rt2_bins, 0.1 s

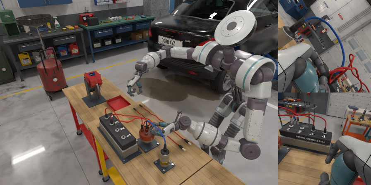R 671 -350 191, -3 39 -92, 100 8 0, 16, tips 24 33 133, 25 84 135, 9 54 92. L 726 13 152, 78 -62 -1, -62 -78 0, 0, tips 24 -44 132, 27 -71 135, 9 -54 84. Base. Camera 1147 843 1009, -33 -78 -52, -91 41 -4

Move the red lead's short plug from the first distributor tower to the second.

0 128 128 128 128 128 128 221 128 128 128 128 128 128 128 128 128 128 128 129 128 128 128 255 128 128 128 128 128 128 128 128 127 128 128 128
